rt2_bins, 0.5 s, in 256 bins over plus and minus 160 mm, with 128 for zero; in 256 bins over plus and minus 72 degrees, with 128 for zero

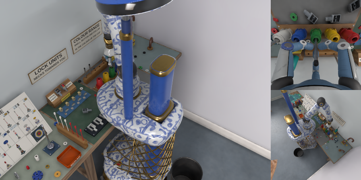R 367 -213 132, 1 0 -100, 50 87 0, 13, tips 0 -16 131, 13 7 132, -12 7 132. Base. Camera -625 876 1376, 40 -56 -72, -81 -58 0

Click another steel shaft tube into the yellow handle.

0 153 131 170 128 129 137 214 128 128 128 128 128 128 128 128 128 128 128 128
